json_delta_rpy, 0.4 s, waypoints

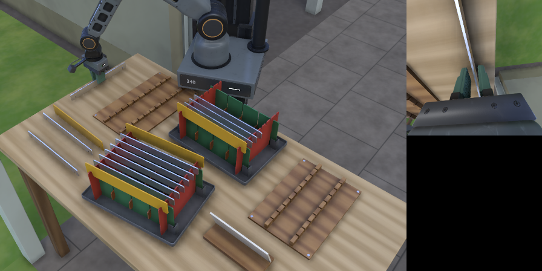R 193 -438 831, -1 0 -100, -42 -91 0, 18. Base. Camera 1472 341 1952, -68 -18 -71, -26 97 0

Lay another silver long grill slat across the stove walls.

{"arm": {"position": {"x": -1.2, "y": 0.1, "z": -6.8}, "rotation": {"roll": -0.2, "pitch": -0.1, "yaw": 0.0}, "grip": 0.00}}
